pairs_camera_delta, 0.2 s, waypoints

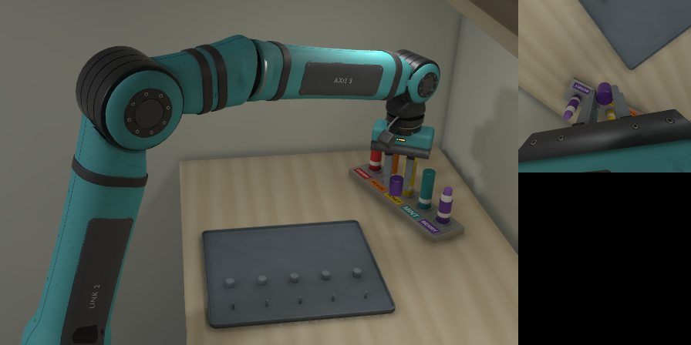R 273 18 1343, 0 86 51, -94 -18 29, 26. Camera 823, 0 -86 -51

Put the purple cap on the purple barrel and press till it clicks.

position x=+66 y=-16 z=+1 rotation rx=-0.1 ry=-1.1 rz=-1.1 grip=-24
